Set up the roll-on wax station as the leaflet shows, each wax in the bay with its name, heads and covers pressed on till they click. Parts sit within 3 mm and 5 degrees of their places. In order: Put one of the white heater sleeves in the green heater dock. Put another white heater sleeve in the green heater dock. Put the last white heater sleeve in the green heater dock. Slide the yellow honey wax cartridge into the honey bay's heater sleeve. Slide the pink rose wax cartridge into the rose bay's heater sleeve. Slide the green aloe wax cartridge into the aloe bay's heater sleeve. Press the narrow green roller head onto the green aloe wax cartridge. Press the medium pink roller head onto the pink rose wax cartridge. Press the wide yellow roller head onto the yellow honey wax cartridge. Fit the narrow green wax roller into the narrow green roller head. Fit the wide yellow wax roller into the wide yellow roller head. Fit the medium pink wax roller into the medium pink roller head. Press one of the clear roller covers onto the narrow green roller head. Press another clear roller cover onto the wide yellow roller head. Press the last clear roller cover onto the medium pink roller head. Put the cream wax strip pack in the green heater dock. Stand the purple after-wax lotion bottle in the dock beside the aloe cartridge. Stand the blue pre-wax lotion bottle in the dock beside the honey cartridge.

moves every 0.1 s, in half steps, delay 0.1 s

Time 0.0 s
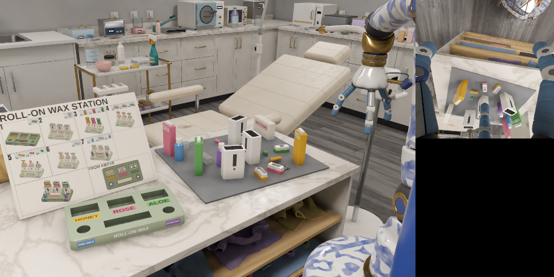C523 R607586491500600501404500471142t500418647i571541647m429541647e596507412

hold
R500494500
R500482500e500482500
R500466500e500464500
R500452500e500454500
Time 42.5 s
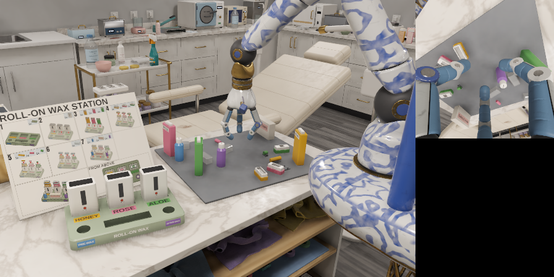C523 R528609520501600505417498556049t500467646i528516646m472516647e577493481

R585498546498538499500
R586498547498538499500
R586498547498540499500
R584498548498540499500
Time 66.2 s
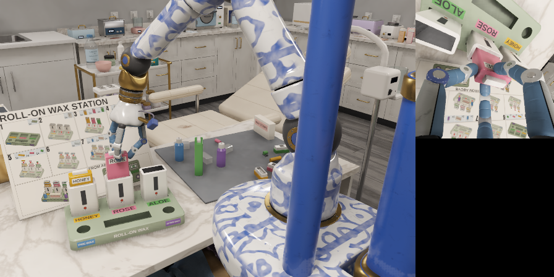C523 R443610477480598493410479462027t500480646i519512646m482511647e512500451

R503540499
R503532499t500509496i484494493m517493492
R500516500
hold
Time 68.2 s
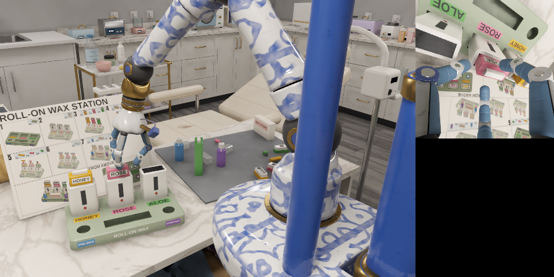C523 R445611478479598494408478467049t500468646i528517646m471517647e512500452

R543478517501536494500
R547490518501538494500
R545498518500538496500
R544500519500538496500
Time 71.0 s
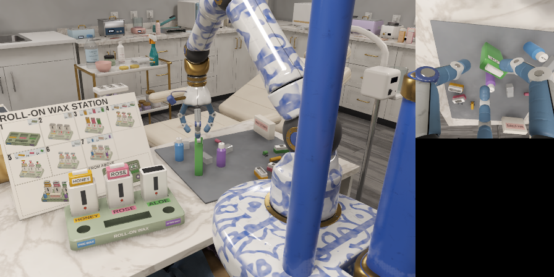C523 R493611528500600500499500600049t500468646i528517646m471517647e514506463

R505522509e487514510
Re495504502
hold
hold
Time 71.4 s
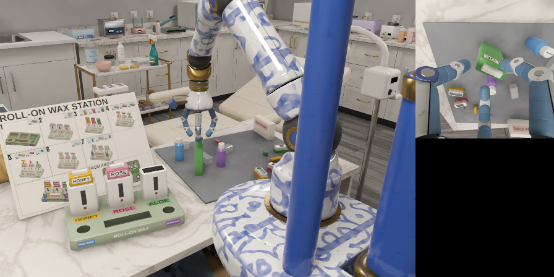C523 R494614529500600500503500600049t500468646i528517646m471517647e512507464

R498516504500496500500t500501500i498499500m503499500
R499532506500492500500t500504500i496498500m504497500
R500538504m504497500
R500532500500496500500t500504501i496498501m504497500
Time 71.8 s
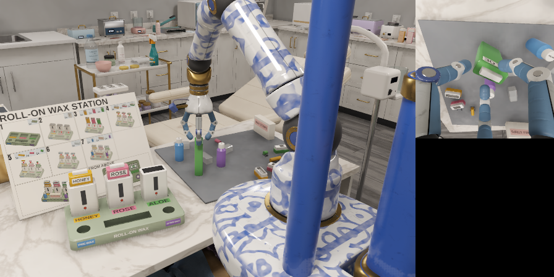C523 R494618530500600499499501600044t500470646i526516646m474515647e511509466

R500518500t500504501i496498501m505498500
Rt500504500i496497500m505498500
Rt500505500i495497500m505498500
Rt500506500i495497500m505497500
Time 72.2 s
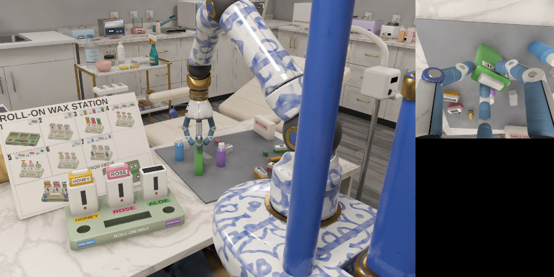C523 R494622530500600500498500600033t500475647i522513647m480512647e511511468

Rt500501500i498498500m505497500
R500500500t500503499i495497498m504497498
Rt500507496i489494494m510494494
R500498500t500511495i485492493m513493493
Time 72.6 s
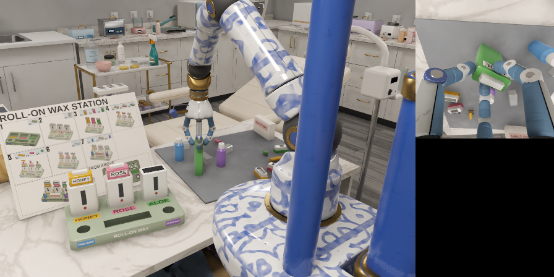C523 R494622530500600500498500600029t500476647i520511647m481511647e511511468

R500486500i486493493
R500474500
R500464500
R500458500m513493493
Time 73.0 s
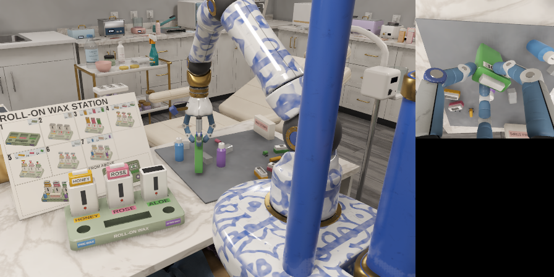C523 R494617531500600500498500600028t500478646i519511646m481510646e512509466

R500470500t500511496i485492493m515492493
hold
Rm515493493
hold
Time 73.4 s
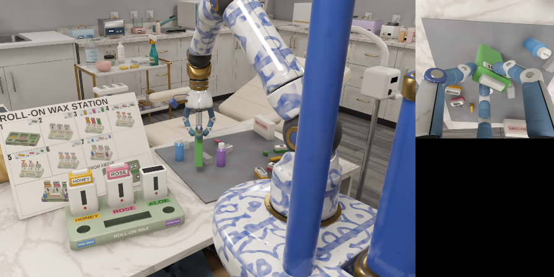C523 R494614531500600500498500600028t500478646i519511646m482510646e512507465

R500496496500502500500
R500482480500508500500
R501468459500514500500
R504460432501524498500
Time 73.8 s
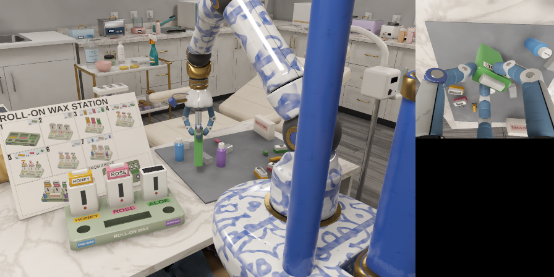C523 R494612528500600500502500600028t500478646i519511646m482511646e513506463

R502458411501532498500
R500460400500536500500
R502462396498536499500
R499464403498536499500
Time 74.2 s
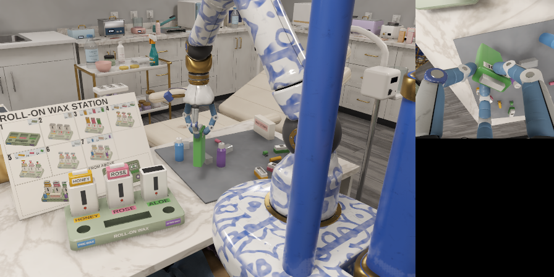C523 R494603509499600501525500597028t500478646i519511646m482511646e517496449

R489464410499538497500
R480464421499538497500
R473464433498538499500
R462464448498538499500
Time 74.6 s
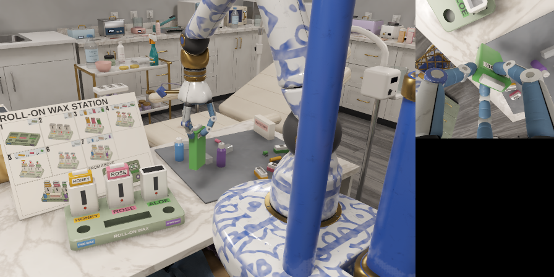C523 R490595490500600500553500585028t500478646i519511646m482511646e527487433

R452464459498538499500
R439466475498538499500
R431466487500538500500
R426470494500538500500
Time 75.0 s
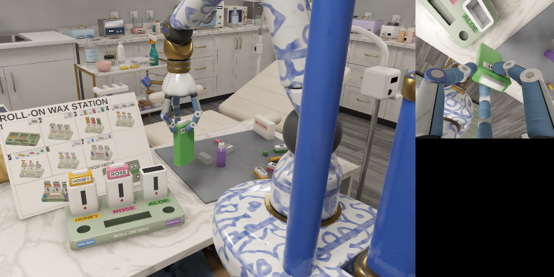C523 R478588484500600500574500567028t500478646i519511646m482511646e525487429

R425474497500538500500
R423488501500536500500
R428506501499534502500
R452528501499522502500
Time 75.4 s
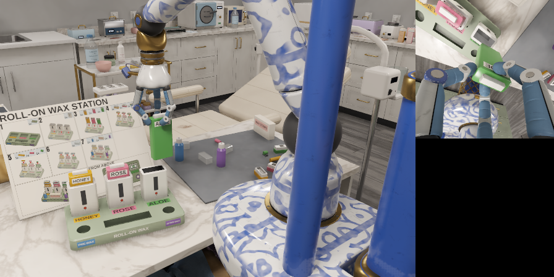C523 R464585483500600499588500547028t500478646i519511646m482511646e517490429

R478538501501512503500
R493528501
R500510500500500500500
hold
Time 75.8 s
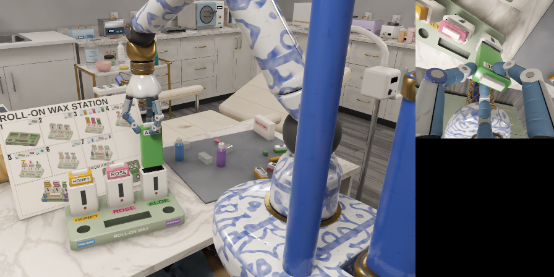C523 R459591483500600499592501540028t500478646i519511646m482511646e510494431

hold
R499504502502500501500
R499510502504502502500
R502516501i484493492
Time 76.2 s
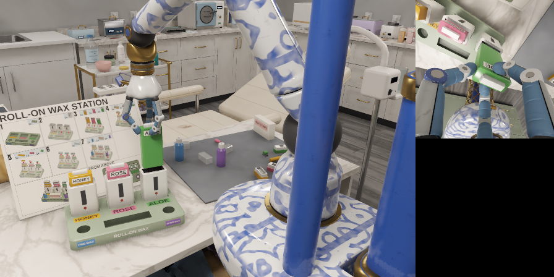C523 R459592484500600500592501540028t500478646i519511646m482511646e510494431

R502518501
R500520500
R500518500
R500512500
